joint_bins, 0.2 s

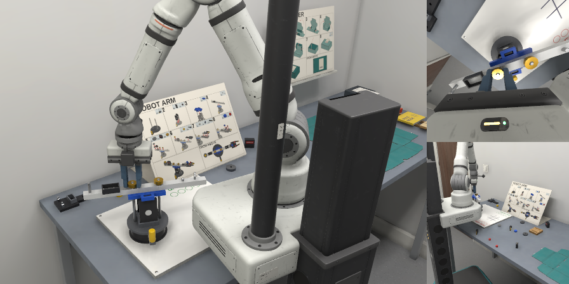R joints -52 24 129 0 27 81, 305 312 187, 0 0 -100, -50 -87 0, 24. Torso joints 582. Base. Camera -669 625 827, 77 -45 -45, -49 -87 2

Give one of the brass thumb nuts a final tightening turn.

128 128 128 127 127 188 0 128 128 128 128
